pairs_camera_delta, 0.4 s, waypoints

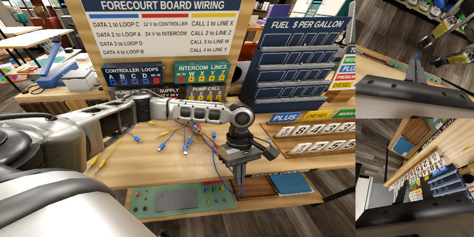R 493 107 222, 34 19 92, -85 -36 38, 27. L 192 190 404, 12 96 26, -96 18 -20, 2. Base. Head 32 43. Camera 471, 0 -73 -68

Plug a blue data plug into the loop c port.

R: position x=+0 y=+0 z=+0 | L: position x=+63 y=-24 z=+33 rotation rx=+0.1 ry=-14.2 rz=-13.6 grip=-2 | head pan=-0.1 tilt=+0.0
